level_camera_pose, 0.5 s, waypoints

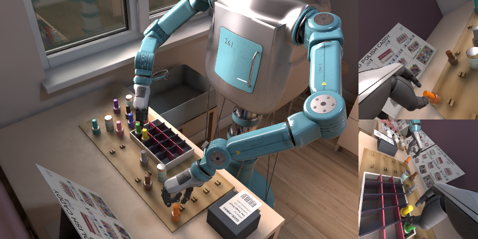R -125 804 945, -1 100 -4, -18 -4 -98, 16, tips 15 24 125, 15 69 126, 7 42 69. L -1 818 589, -5 100 -1, 96 5 28, 17, tips 15 -24 124, 15 -69 126, 7 -43 74. Base. Camera 922, 1 64 76, 100 -1 0
R469701486499600496482496402016t500500500i500500500m500500500 L500704397495600499596505528017t500500500i500500500m500500500 B500500500

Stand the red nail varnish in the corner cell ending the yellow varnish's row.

R466702514499600495482495402016i499500500m500501504
